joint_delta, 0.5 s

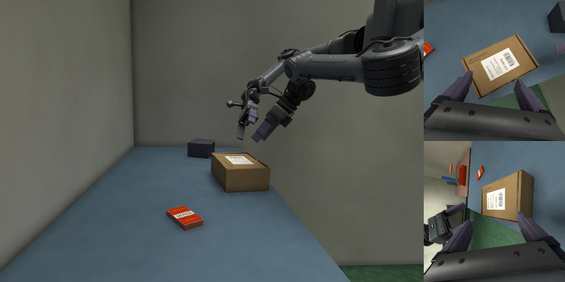R joints 84 59 -116 100 -13 21 -55, 515 -164 176, 23 79 -57, 29 -62 -73, 94. L joints 60 25 -76 108 -71 -54 -56, 497 12 174, 55 -20 -81, -46 -88 -10, 90. Torso joints 488. Base. Camera 723 914 325, -6 -98 -18, -100 6 3

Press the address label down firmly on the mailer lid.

R501501500501499500501500 L566532445572458536609504 B500500500
